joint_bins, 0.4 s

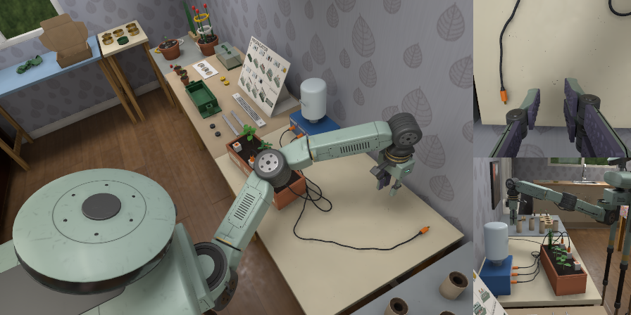R joints -36 111 89 62 72 101 149, 845 32 170, 0 -1 -100, -5 100 -1, 28. Torso joints 592. Base. Camera 313 -374 1001, 14 69 -71, 90 -39 -20

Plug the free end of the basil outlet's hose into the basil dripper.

128 128 128 128 128 128 128 59 128 129 122 128
